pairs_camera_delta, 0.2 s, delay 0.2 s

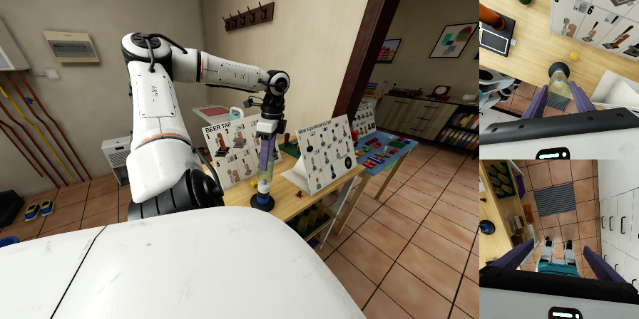R 283 116 97, 0 84 54, 23 52 -82, 128. L 97 10 573, 0 84 54, 44 -48 76, 56. Base. Head 77 32. Camera 523, 0 -84 -54

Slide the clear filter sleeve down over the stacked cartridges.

R: position x=+0 y=+0 z=+0 | L: position x=+0 y=+13 z=+8 grip=-5 | base forward=+0 left=+0 turn_left=+0.0
